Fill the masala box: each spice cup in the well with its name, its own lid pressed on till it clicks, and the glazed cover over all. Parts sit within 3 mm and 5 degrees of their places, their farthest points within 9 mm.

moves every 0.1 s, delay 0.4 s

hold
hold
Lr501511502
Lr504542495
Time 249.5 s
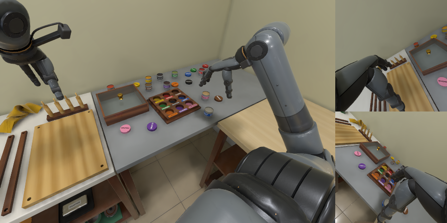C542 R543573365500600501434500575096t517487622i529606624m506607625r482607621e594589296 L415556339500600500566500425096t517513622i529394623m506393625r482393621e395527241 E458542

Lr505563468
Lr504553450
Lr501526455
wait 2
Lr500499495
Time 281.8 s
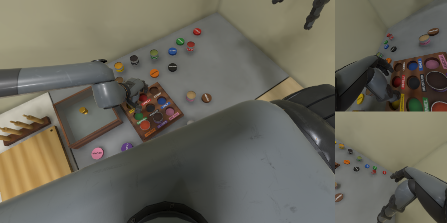C569 R585564351501600501461500592096t517487622i529606623m506607625r487540567e611581269 L465639325500600500467500406056t517490623i527417624m506417624r487460566e386547268 E477569

L465500534500492500500
L469502529500493500500
L475505523500495500500
L483507516501497500500
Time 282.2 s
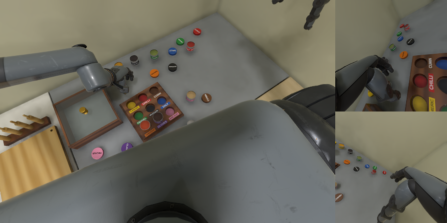C569 R585564351501600501461500592096t517487622i529606623m506607625r487540567e610581269 L449639341500600500482500402056t517490623i527417624m506417624r487460567e386545267 E477569

L490508510
L495508505
L499506501
L500504500
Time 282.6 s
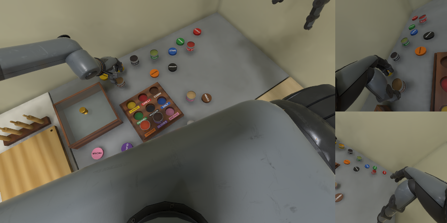C569 R585564351501600501461500592096t517487622i529606623m506607625r487540567e611581269 L438641351500600500490500401056t517490623i527417624m506417624r487460567e387546269 E477569

hold
hold
hold
L500508500
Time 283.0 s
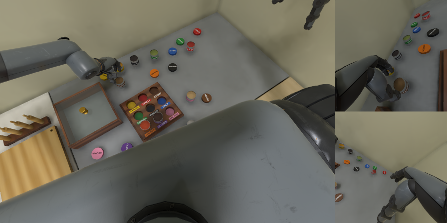C569 R585564351501600501461500592096t517487622i529606623m506607625r487540567e610581269 L437644353500600500490500401056t517490623i527417624m506417624r487460567e388547270 E477569

L500515500
L500519500
L500518500t500497500i500503500m500503500
L499516500t500494500i500505500m500505500
L500514499m500505500
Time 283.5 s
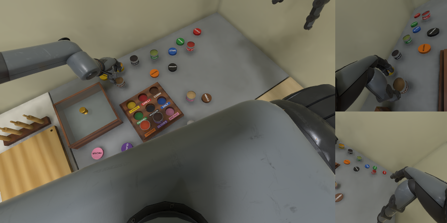C569 R585564351501600501461500592096t517487622i529606623m506607625r487540567e610581269 L437646353500600500490500401056t517490623i527417624m506417624r487460567e388550270 E477569

L500510499t500495500i500505500m500505500
L500507500t500496500i500505500m500505500
Lt500496500i500505500m500505500
Lt500501500i500499500m500505500
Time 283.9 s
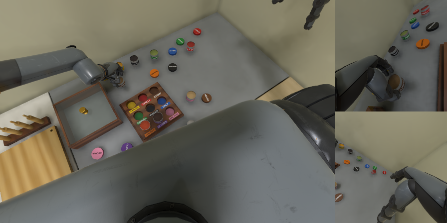C569 R585564351501600501461500592096t517487622i529606623m506607625r487540567e610581269 L437654353500600500490500401049t517486623i527421624m506420625r487460567e390554271 E477569

Li500499500m500505500
Lt500497500i500502500m500501500
Lt500491499i500505500m500501499r500500498
L500498499t501486498i499506499m500503498r500500497
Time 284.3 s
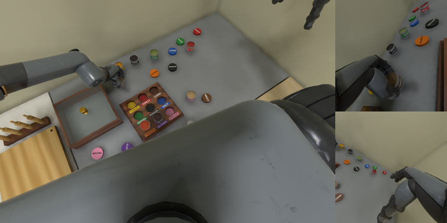C569 R585564351501600501461500592096t517487622i529606623m506607625r487540567e610581269 L437656353500600500490500401042t517483623i526425625m506426625r487460567e391555271 E477569

L500496500
L501489500i499507499m500506499r500500497
L502480499t501488498r500500497
L508470498
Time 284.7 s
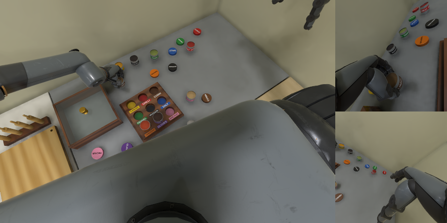C569 R585564351501600501461500592096t517487622i529606623m506607625r487540567e610581269 L437656353500600500490500401040t517483623i526425625m506427625r487460566e390555271 E477569

L517464496r500500497
L530467492499499500500
L541476489
L547487487r500499497
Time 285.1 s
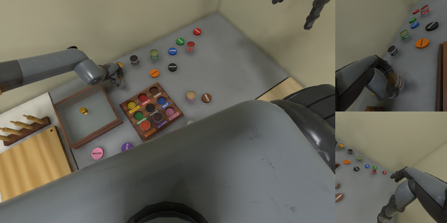C569 R585564351501600501461500592096t517487622i529606623m506607625r487540567e611581269 L437650352500600500490500401039t517482623i526425625m506427625r487460562e389550270 E477569

L549495487
L549499487500499500500
L547501487
L542504488r500499499
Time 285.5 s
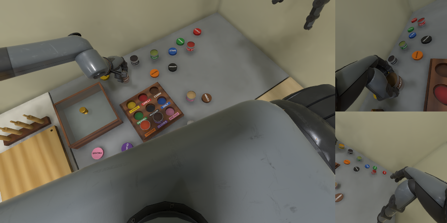C569 R585564351501600501461500592096t517487622i529606623m506607625r487540567e611581269 L452638349500600500491500400039t517482623i526425625m506427625r487460560e391547273 E477569

L534505490
L524507493
L514509496
L506510498
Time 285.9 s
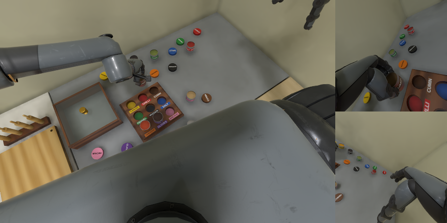C569 R585564351501600501461500592096t517487622i529606623m506607625r487540567e610581269 L470637343500600500492500400039t517482623i526425625m506427625r487459557e397549279 E477569

L501509499
L499507500
L499505500
L500503500
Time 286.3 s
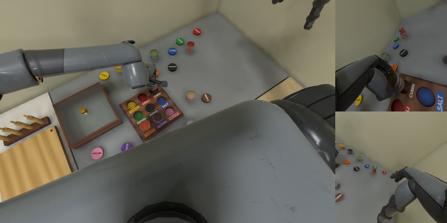C569 R585564351501600501461500592096t517487622i529606623m506607625r487540567e610581269 L481641340500600500492500400039t517482623i526425625m506427625r487458556e404554284 E477569

hold
hold
L500500500
hold
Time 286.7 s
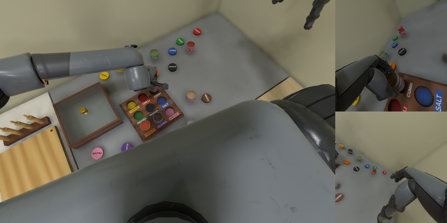C569 R585564351501600501461500592096t517487622i529606623m506607625r487540567e610581269 L481644340500600500492500400039t517482623i526425625m506427625r487458556e405556284 E477569

hold
L500504499501500500500
L499508499
L499510499501500499500
L500509500
L500508500
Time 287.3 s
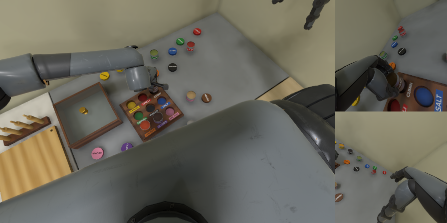C569 R585564351501600501461500592096t517487622i529606623m506607625r487540567e610581269 L482644340500600500492500400039t517482623i526425625m506427625r487458556e405556283 E477569

L500508500
L500508500
L500509500
L500508500
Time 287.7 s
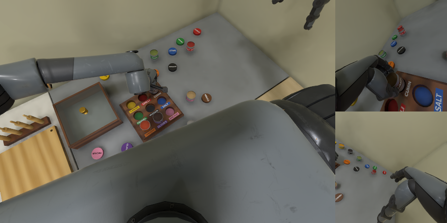C569 R585564351501600501461500592096t517487622i529606623m506607625r487540567e611581269 L482648340501600501492501400039t517482623i526425625m506427625r487458556e406559283 E477569

L500506500
hold
L499501499
hold
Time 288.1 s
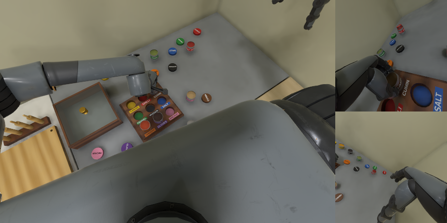C569 R585564351501600501461500592096t517487622i529606623m506607625r487540567e610581269 L481652340501600501492501400039t517482623i526425625m506427625r487458556e407561283 E477569

hold
Lt501491499i500505499m500504499r500499500
Lt500497500i500502500m500502500r500499500
L499500500t500501500i500499500m500499500r500501500
L499498500r500501500
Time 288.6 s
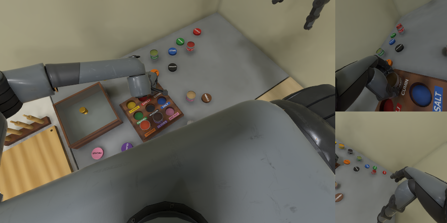C569 R585564351501600501461500592096t517487622i529606623m506607625r487540567e610581269 L481653340501600501492502400040t517482623i526425625m506427625r486457556e407561283 E477569

L499490500t500501500i500499500m500499500
L498480502t500501500i500499500m500498500
L492469507500499500500t500505500i500495500m500495500r500500501
L483464513500498500500t500507500i501493500m500491500r500501505e487479496
L472470520500498500500t500505500r500501507e485481493
L463480527499497500500i500497500r500501507e484484491
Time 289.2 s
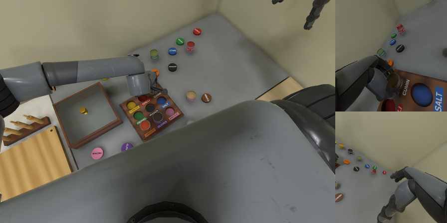C569 R585564351501600501461500592096t517487622i529606623m506607625r487540567e610581269 L481649340501600501492501400043t517484623i526424625m506426625r487458556e405559283 E477569

L458490531499497500500r500501505
L457496532500497500500r500500503
L457499531500496500500r500500502
L457500531500496500500
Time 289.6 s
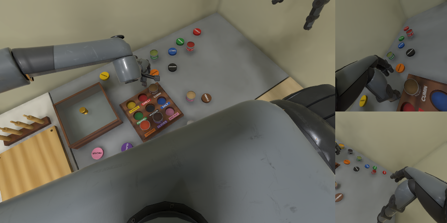C569 R585564351501600501461500592096t517487622i529606623m506607625r487540567e610581269 L470637349501600501495501400056t517489623i527417625m506417625r487459563e399550281 E477569

L457501531500497500500r500500501
L459503530500497500500
L464508526500497500500
L472513521
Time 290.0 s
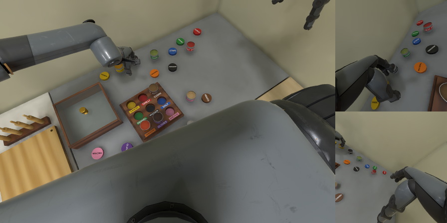C569 R585564351501600501461500592096t517487622i529606623m506607625r487540567e610581269 L451636363500600500500500400057t517490623i527417625m506417625r487460566e396549278 E477569

L482514513
L491514506
L497510502
L500507500
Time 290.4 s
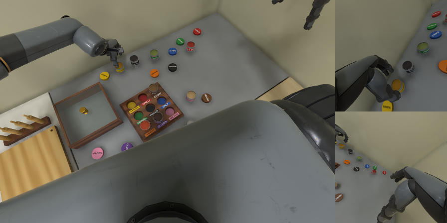C569 R585564351501600501461500592096t517487622i529606623m506607625r487540567e611581269 L436639375501600500504500400057t517490623i527417625m506417625r487460567e398553279 E477569

L501504500
hold
L500500500500499500500
hold
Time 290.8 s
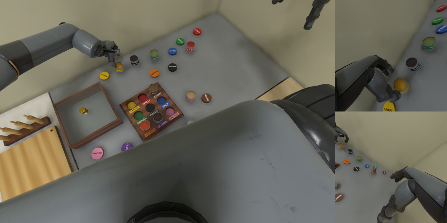C569 R585564351501600501461500592096t517487622i529606623m506607625r487540567e610581269 L433644376501600500504500400057t517490623i527417625m506417625r487460567e400557280 E477569

hold
L499507500
L499515500
L499518500
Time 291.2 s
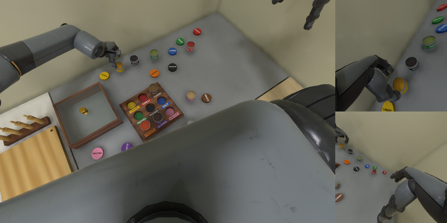C569 R585564351501600501461500592096t517487622i529606623m506607625r487540567e610581269 L434644376500600500505500400057t517490623i527417625m506417625r487460567e400557280 E477569

L500517500t500497500i500502500m500503500
L500516500t500495500i500504500m500505500
L500514500t500495500i500504500m500505500
L500510499t500495500i500505500m500506500
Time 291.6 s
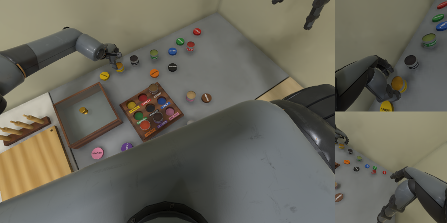C569 R585564351501600501461500592096t517487622i529606623m506607625r487540567e610581269 L433649376501600500505500400057t517490623i527417625m506417625r487460567e402560280 E477569

L500506499t500496500i500505500m500506500
L500503500t500496500i499505500m500506500
Lt500497500i499506500m500506500
Lt500501500i500501500m500501500
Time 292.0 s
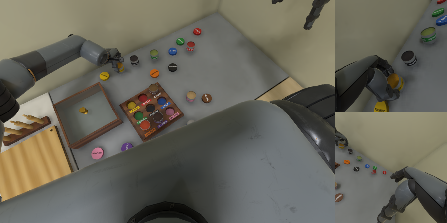C569 R585564351501600501461500592096t517487622i529606623m506607625r487540567e610581269 L433655376501600500505500400048t517485623i527420625m506421625r487460567e404563281 E477569

Lt501496500i500502500m500502499r500500499
L499500500t501490499i500503499m500503498r500500497
L499499500t501487498i500505499m500505498
L500496500r500500497
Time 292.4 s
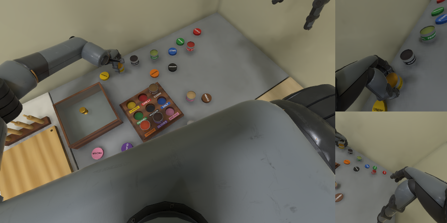C569 R585564351501600501461500592096t517487622i529606623m506607625r487540567e610581269 L433656376501600500505500400041t517483624i526426625m506427625r487460567e405564281 E477569

L501488499t501488498i499507499m500507499r500500497
L501479498500501501500r500500497
L503469491500503500500r500500497
L507463482500505500500r500500497
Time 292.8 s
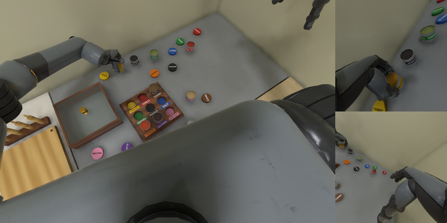C569 R585564351501600501461500592096t517487622i529606623m506607625r487540567e611581269 L433655376501600500505500400039t517482623i526425625m506427624r487460564e404564281 E477569

L511467470500508500500
L515476460500510500500m500506498r500499498
L517488453499511500500
L519496451499512500500
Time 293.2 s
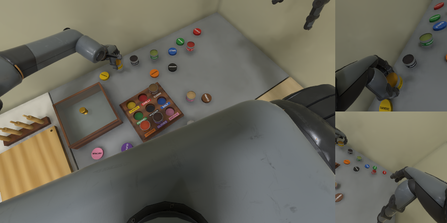C569 R585564351501600501461500592096t517487622i529606623m506607625r487540567e610581268 L434645374500600500502500400039t517482623i526426625m506428625r487460560e400558279 E477569

L520500450499513500500t500488498r500499498
L519501450499512500500
L519502450499511499500
L518502451499511499500
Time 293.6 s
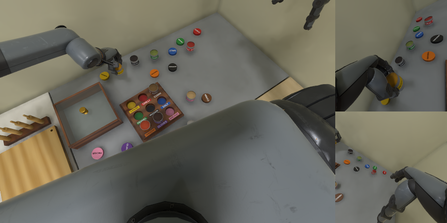C569 R585564351501600501461500592096t517487622i529606623m506607625r487540567e610581269 L442637354500600501485501401039t517482623i526426625m506428625r487459558e387547269 E477569

L516503457499509500500
L513505465499506500500
L509508476499503500500
L506509486499502500500
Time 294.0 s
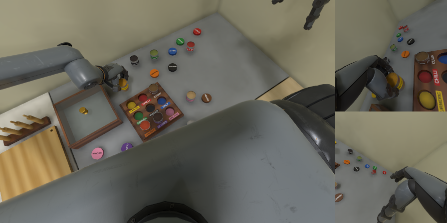C569 R585564351501600501461500592096t517487622i529606623m506607625r487540567e610581269 L449637332500600501468501405039t516482623i526426625m506428625r486458556e381545260 E477569

L503510494
L501510498
L500508499
L500505500
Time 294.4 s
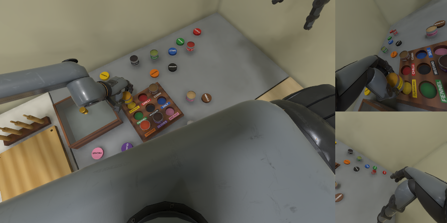C569 R585564351501600501461500592096t517487622i529606623m506607625r487540567e610581269 L454640321500600500462500407039t516482623i526426625m506428625r486458556e379547256 E477569

L500503500
hold
hold
hold
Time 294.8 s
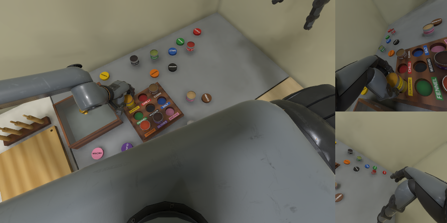C569 R585564351501600501461500592096t517487622i529606623m506607625r487540567e610581269 L454643320500600500462500408039t516482623i526426625m506428625r486458556e379549257 E477569

L500504501
L500509501
L500510501
L500509500
L500508500
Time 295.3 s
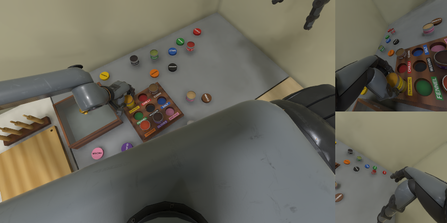C569 R585564351501600501461500592096t517487622i529606623m506607625r487540567e610581269 L454644320500600500462500408039t516482623i526426625m506428625r486458556e380550257 E477569

L500508500t502488498r500499500
L500509500
L500509499
L500508500
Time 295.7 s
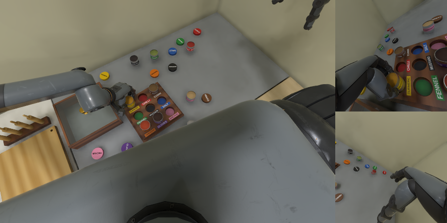C569 R585564351501600501461500592096t517487622i529606623m506607625r487540567e610581269 L454648321500600500462500408039t516482623i526426625m506428625r486458556e380552258 E477569

L500506500
hold
hold
hold
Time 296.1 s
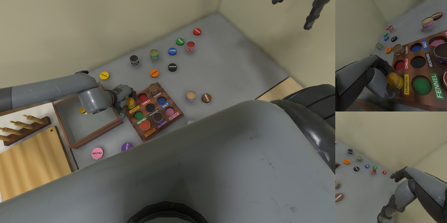C569 R585564351501600501461500592096t517487622i529606623m506607625r487540567e610581269 L454652321500600500462500408039t517482623i526426625m506428625r486457556e381556258 E477569

Lt501491499i500504499m500504499
L499501500t500497500i500501500m500501500
Lt500501500i500499500m500499500
L499499500
L500491500t500501500i500499500m500499500
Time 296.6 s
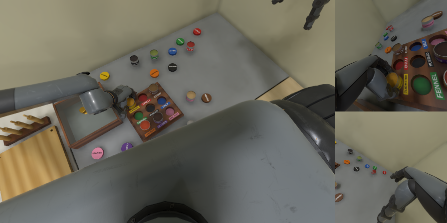C569 R585564351501600501461500592096t517487622i529606623m506607625r487540567e610581269 L454653321500600500462500408040t517483623i526426625m506428625r486457556e381556258 E477569

L500481502t500501500i500498500m500498500
L500469509501498500500t500505500i501495500m500494500
L500463517500495500500t500507500i501493500m500491500r500501505
L500467530500493500500t500505500
L500475542500492500500t500502500r500501505
L499486549500491500500m500498500r500501505
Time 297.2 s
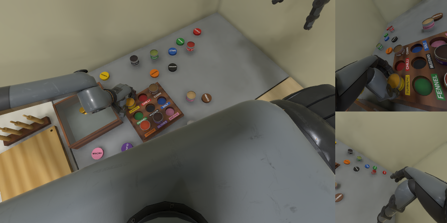C569 R585564351501600501461500592096t517487622i529606623m506607625r487540567e611581269 L454647322500600500462500407043t517485623i526424625m506426625r486457556e380551258 E477569

L499494552500490500500r500501505
L499499552500490500500r500501504
L499499552501490500500
L499500552501490500500r500501501
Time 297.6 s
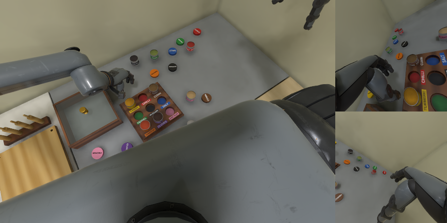C569 R585564351501600501461500592096t517487622i529606623m506607625r487540567e610581269 L454634336500600500472500404056t517490624i527418625m506418625r487458561e384547266 E477569

L499500552501490500500
L499502552501490500500
L499506549501491500500
L498512541501493500500
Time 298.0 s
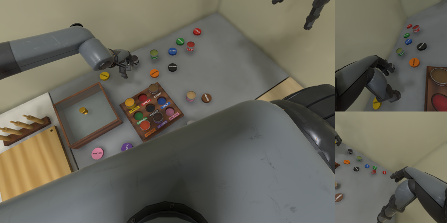C569 R585564351501600501461500592096t517487622i529606623m506607625r487540567e611581269 L454634356500600499485499401056t517490623i527417625m506417625r487459566e392549274 E477569

L498517531501495500500
L499518518501497501500
L499517508
L499512502
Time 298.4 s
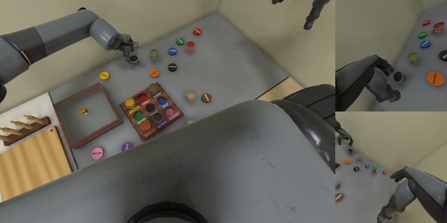C569 R585564351501600501461500592096t517487622i529606623m506607625r487540567e610581269 L453635379500600499500499400056t517490624i527417625m506417625r487460566e407554285 E477569

L499508500
hold
L500503500
hold
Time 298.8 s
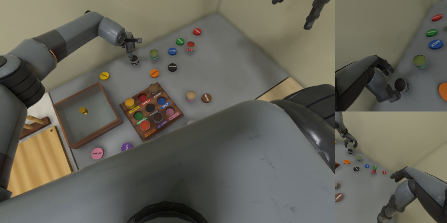C569 R585564351501600501461500592096t517487622i529606623m506607625r487540567e610581269 L453643388500600499505499400056t517490624i527417625m506417625r487460566e419561289 E477569

hold
hold
L500507500
L500515500
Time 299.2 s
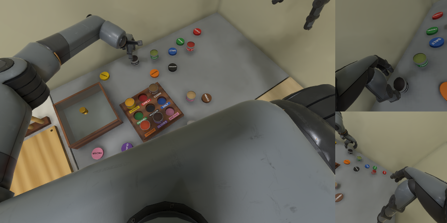C569 R585564351501600501461500592096t517487622i529606623m506607625r487540567e610581269 L453644388500600500505500400056t517490624i527417625m506417625r487460566e420562289 E477569

L500518500
L500517501t500497500i500503500m500503500
L500516500t500495500i500505500m500505500
L500514500t500495500m500505500
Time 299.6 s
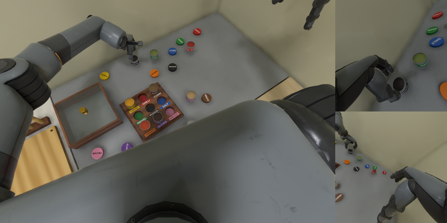C569 R585564351501600501461500592096t517487622i529606623m506607625r487540567e610581269 L453645388500600500505500400056t517490624i527417625m506417625r487460566e420563289 E477569

L500510500t500495500i500505500m500505500
L500507500t500496500i500505500m500505500
Lt500496500i500505500m500505500
L500501500t500496500i500505500m500505500
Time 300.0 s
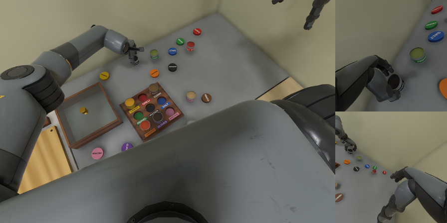C569 R585564351501600501461500592096t517487622i529606623m506607625r487540567e610581269 L453654388500600500505500400050t517487624i526421625m506420625r487460566e426568289 E477569

Lt500501500i500499500m500505500
Lt501497500i500502500m500501500
Lt501492499i500504499m500502499r500500498
L500499500t501488498i500506499m500503498r500500497
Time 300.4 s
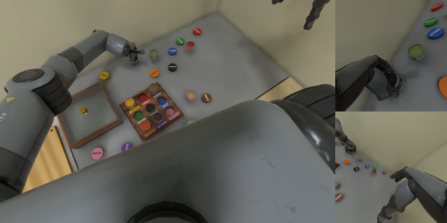C569 R585564351501600501461500592096t517487622i529606623m506607625r487540567e610581269 L453656388500600500505500400041t516483624i526426625m506426625r487460566e428570289 E477569

L500496500t500491499i500504499m500503499
L500487500t500491499i500505499m500504499r500500497
L501476498m500505499r500500497
L503465491500503500500t501490499
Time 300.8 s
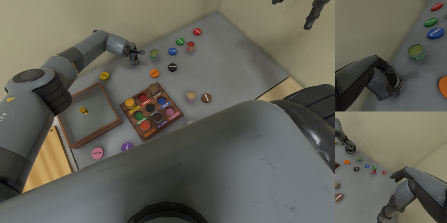C569 R585564351501600501461500592096t517487622i529606623m506607625r487540567e610581269 L453656388500600500505500400040t517483624i526426625m506427625r487460565e427570289 E477569

L506458482500508500500t501489499i500506500r500500497
L510463468500511499500t501488498i499507499m500506498
L515474456499513499500t501487498r500499497
L517487449499514500500
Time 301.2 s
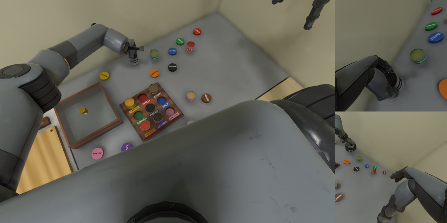C569 R585564351501600501461500592096t517487622i529606623m506607625r487540567e610581269 L454647387500600500503500400040t516483624i526426625m506427625r487460561e419563289 E477569

L519496446499515500500r500499498
L520500446499516500500e475495481
L520501446499517500500
L519500445499516500500r500499499
